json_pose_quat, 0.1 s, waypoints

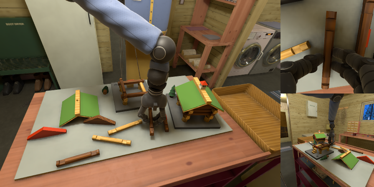R 846 64 60, 0 0 -100, -4 100 0, 13, tips 0 -18 177, 15 18 178, -15 18 178. Base. Camera 1296 -7 617, -76 1 -65, -2 100 5
{"arm": {"position": [0.846, 0.064, 0.060], "rotation": [0.002, -0.020, 1.000, 0.002], "gripper": 0.013, "thumb": [0.000, -0.018, 0.177], "index": [0.015, 0.018, 0.178], "middle": [-0.015, 0.018, 0.178]}, "base": [0.000, 0.000, 0.000]}

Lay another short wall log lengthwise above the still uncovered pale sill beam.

{"arm": {"position": [0.841, 0.062, 0.103], "rotation": [0.001, -0.019, 1.000, 0.001], "gripper": 0.000, "thumb": [0.000, -0.008, 0.172], "index": [0.015, 0.012, 0.175], "middle": [-0.015, 0.010, 0.176]}, "base": [0.000, 0.001, 0.000]}
